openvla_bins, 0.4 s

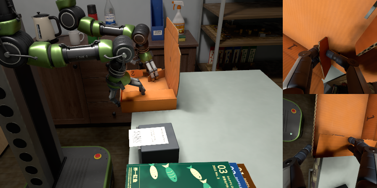R -47 14 902, 33 58 74, 87 -50 0, 93, tips 0 -55 145, 12 54 147, -12 55 146. L 63 -87 1143, 38 91 19, -27 -9 96, 0, tips 0 -2 139, 12 -14 149, -12 -12 148. Base. Camera 526, -4 -86 -51

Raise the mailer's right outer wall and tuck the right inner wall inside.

129 136 123 110 104 95 202 128 125 128 128 131 128 128 130 128 128 128 128 128 128 128 0 128 128 128 128 128 128 128 128 128 128 128 128
